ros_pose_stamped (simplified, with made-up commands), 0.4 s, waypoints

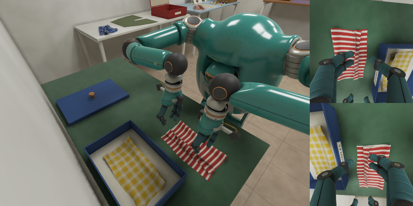R 434 -19 914, 8 1 -100, -100 0 -8, 36, tips 0 -27 145, 12 26 147, -12 26 147. L 436 143 913, 8 0 -100, 100 -1 8, 36, tips 0 27 145, 12 -26 147, -12 -26 147. Base. Camera 750 271 1375, -49 -58 -66, -75 66 -2
right_pose: {position: {x: 0.4336, y: -0.0193, z: 0.9139}, orientation: {x: -0.705, y: 0.708, z: -0.028, w: 0.032}}
right_gripper: {position: 0.0360}
right_thumb: {thumb_x: 0.0000, thumb_y: -0.0271, thumb_z: 0.1451}
right_index: {index_x: 0.0115, index_y: 0.0259, index_z: 0.1465}
right_middle: {middle_x: -0.0115, middle_y: 0.0260, middle_z: 0.1465}
left_pose: {position: {x: 0.4363, y: 0.1431, z: 0.9131}, orientation: {x: 0.710, y: 0.703, z: 0.028, w: 0.030}}
left_gripper: {position: 0.0360}
left_thumb: {thumb_x: 0.0000, thumb_y: 0.0273, thumb_z: 0.1452}
left_index: {index_x: 0.0115, index_y: -0.0257, index_z: 0.1470}
left_middle: {middle_x: -0.0115, middle_y: -0.0259, middle_z: 0.1468}
base: {forward: 0.0000, left: 0.0000, turn_left: 0.000}

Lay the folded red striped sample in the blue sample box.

right_pose: {position: {x: 0.3563, y: 0.0085, z: 0.8907}, orientation: {x: -0.704, y: 0.710, z: -0.001, w: 0.005}}
right_gripper: {position: 0.0359}
right_thumb: {thumb_x: 0.0000, thumb_y: -0.0272, thumb_z: 0.1451}
right_index: {index_x: 0.0115, index_y: 0.0260, index_z: 0.1464}
right_middle: {middle_x: -0.0115, middle_y: 0.0261, middle_z: 0.1464}
left_pose: {position: {x: 0.3603, y: 0.1709, z: 0.8890}, orientation: {x: 0.713, y: 0.701, z: -0.003, w: 0.002}}
left_gripper: {position: 0.0361}
left_thumb: {thumb_x: 0.0000, thumb_y: 0.0274, thumb_z: 0.1452}
left_index: {index_x: 0.0115, index_y: -0.0258, index_z: 0.1470}
left_middle: {middle_x: -0.0115, middle_y: -0.0264, middle_z: 0.1467}
base: {forward: 0.0001, left: 0.0002, turn_left: 0.000}
